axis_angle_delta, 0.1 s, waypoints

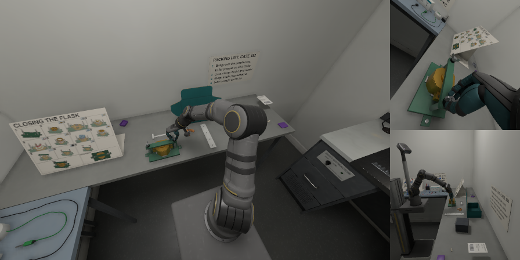R 499 102 111, 0 -1 -100, 44 90 0, 13, tips 12 25 104, 18 49 106, 3 53 106. Base. Camera 14 134 705, 63 -21 -74, -32 -95 0

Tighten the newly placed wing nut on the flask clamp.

position: 0.1 0.3 -0.1; rotation: 0.01 0.00 -1.00 30.9; gripper: 0.0; thumb: 0.2 1.4 -0.3; index: -0.1 -0.7 -0.3; middle: 0.1 -0.6 -0.2
base: -0.1 0.0 0.0
